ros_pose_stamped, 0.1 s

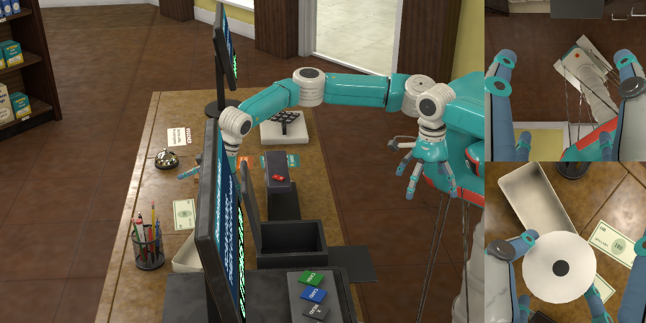R 592 -569 151, 34 -13 -93, -74 -65 -18, 65, tips 0 -47 126, 100 0 105, 0 32 127, -75 0 122. L 348 -69 274, 0 0 -100, 0 -100 0, 126, tips 0 73 123, 73 0 123, 0 -73 123, -73 0 123. Camera 1560 536 1116, -60 -61 -51, -70 72 -4
right_pose: {position: {x: 0.5921, y: -0.5687, z: 0.1513}, orientation: {x: -0.889, y: 0.419, z: -0.186, w: 0.014}}
right_gripper: {position: 0.0653}
right_thumb: {thumb_x: 0.0000, thumb_y: -0.0469, thumb_z: 0.1255}
right_index: {index_x: 0.0999, index_y: 0.0000, index_z: 0.1049}
right_middle: {middle_x: 0.0000, middle_y: 0.0319, middle_z: 0.1266}
right_ring: {ring_x: -0.0754, ring_y: 0.0000, ring_z: 0.1219}
left_pose: {position: {x: 0.3484, y: -0.0687, z: 0.2742}, orientation: {x: 1.000, y: 0.000, z: -0.001, w: 0.000}}
left_gripper: {position: 0.1261}
left_thumb: {thumb_x: 0.0000, thumb_y: 0.0727, thumb_z: 0.1231}
left_index: {index_x: 0.0728, index_y: 0.0000, index_z: 0.1231}
left_middle: {middle_x: 0.0000, middle_y: -0.0728, middle_z: 0.1231}
left_ring: {ring_x: -0.0728, ring_y: 0.0000, ring_z: 0.1231}

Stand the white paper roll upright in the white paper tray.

right_pose: {position: {x: 0.6193, y: -0.5655, z: 0.1286}, orientation: {x: -0.904, y: 0.383, z: -0.190, w: 0.019}}
right_gripper: {position: 0.0503}
right_thumb: {thumb_x: 0.0000, thumb_y: -0.0380, thumb_z: 0.1253}
right_index: {index_x: 0.0997, index_y: 0.0000, index_z: 0.1051}
right_middle: {middle_x: 0.0000, middle_y: 0.0167, middle_z: 0.1224}
right_ring: {ring_x: -0.0749, ring_y: 0.0000, ring_z: 0.1220}
left_pose: {position: {x: 0.3482, y: -0.0686, z: 0.2743}, orientation: {x: 1.000, y: 0.000, z: 0.000, w: 0.000}}
